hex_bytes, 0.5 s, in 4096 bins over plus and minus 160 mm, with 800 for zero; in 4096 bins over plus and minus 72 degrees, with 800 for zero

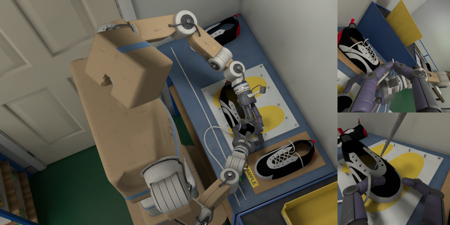R 144 1620 650, 34 46 82, 89 12 -44, 34, tips 0 -25 130, 0 25 131. L 162 1465 587, 35 30 -89, -45 -77 -44, 0, tips 0 5 147, 0 -6 148. Base. Camera 1660, -11 90 41, 99 12 0

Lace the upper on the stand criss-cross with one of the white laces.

800805803800800800BAA800800800800800800B71CD995B80180380CFED800800800800800800800800800
